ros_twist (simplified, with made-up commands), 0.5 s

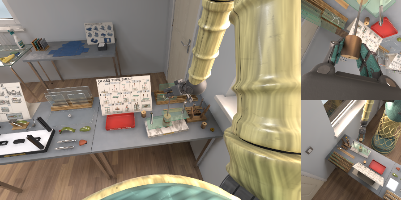R 644 -378 356, 70 7 -71, -10 100 0, 45. Base. Head -23 45. Camera 125 -32 893, 66 -27 -70, -38 -92 0

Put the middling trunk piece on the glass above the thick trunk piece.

twist: {linear: {x: -0.001, y: -0.001, z: -0.051}, angular: {x: 0.00, y: 0.00, z: 0.00}}
gripper: {position: 0.035}
cmd_vel: {linear: {x: 0.000, y: 0.000}, angular: {z: 0.000}}
head: {pan: 0.00, tilt: 0.00}
